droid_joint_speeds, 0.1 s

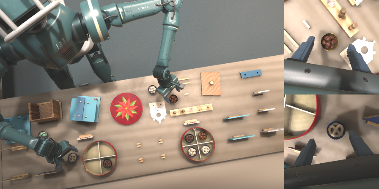R joints 54 33 -59 97 -128 87 32, 523 -134 83, 27 11 -96, 36 -93 0, 72. L joints 57 92 -81 120 -132 56 74, 400 469 87, 43 24 -87, 49 -87 0, 72. Torso joints 408. Base. Camera 556 249 1182, -19 6 -98, 32 95 0

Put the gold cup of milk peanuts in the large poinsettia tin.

[0.00, -0.01, 0.00, -0.01, 0.00, 0.00, 0.00, 0.35, -0.08, -0.11, -0.06, -0.13, -0.12, -0.11, 0.07, 0.37, -0.001, 0.000, 0.000, 0.00]
